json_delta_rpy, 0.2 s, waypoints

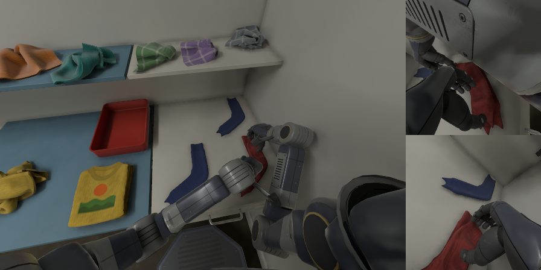R 456 -309 804, 4 0 -100, 100 8 4, 58, tips 15 10 124, 21 84 126, 4 83 125, -13 84 122, -28 86 109. L 303 -226 803, 1 -2 -100, -61 79 -2, 58, tips 15 -10 124, 21 -83 125, 4 -84 126, -12 -84 121, -27 -86 109. Base. Head -10 52. Camera 111 -19 1365, 60 -10 -79, -17 -98 0

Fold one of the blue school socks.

{"right": {"position": {"x": 19.6, "y": 0.8, "z": 5.5}, "thumb": {"thumb_x": 0.1, "thumb_y": 0.3, "thumb_z": 0.0}, "index": {"index_x": 0.2, "index_y": 0.7, "index_z": -0.5}, "middle": {"middle_x": 0.2, "middle_y": 0.6, "middle_z": -0.7}, "ring": {"ring_x": 0.0, "ring_y": 0.1, "ring_z": 0.0}, "little": {"little_x": 0.1, "little_y": 0.1, "little_z": 0.0}}, "left": {"position": {"x": 20.5, "y": 0.6, "z": 4.8}, "thumb": {"thumb_x": 0.0, "thumb_y": -0.1, "thumb_z": -0.7}, "index": {"index_x": 0.0, "index_y": 0.1, "index_z": 0.0}, "middle": {"middle_x": 0.0, "middle_y": 0.1, "middle_z": 0.0}, "ring": {"ring_x": 0.0, "ring_y": -0.1, "ring_z": 0.0}, "little": {"little_x": 0.1, "little_y": 0.0, "little_z": 0.0}}}
